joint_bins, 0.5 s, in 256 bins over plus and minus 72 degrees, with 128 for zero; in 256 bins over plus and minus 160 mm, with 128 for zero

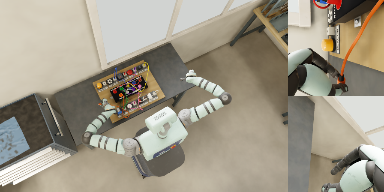R joints 61 122 -56 130 97 -91 99, 360 -497 1060, -17 -20 -97, 76 -64 0, 11, tips 13 23 105, 13 56 106, 5 37 62. L joints 68 68 -78 116 47 -81 68, 535 270 894, 27 52 -81, -89 45 0, 1, tips 13 -30 104, 14 -49 105, 5 -37 53. Torso joints 243. Base. Camera -69 322 2694, 26 -22 -94, -47 -88 7

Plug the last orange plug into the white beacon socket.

128 128 128 128 128 128 128 34 128 128 128 128 128 128 128 128 128 140 134 134 124 161 132 131 0 128 128 128 128 128 128 128 128 128 128 128 128 128
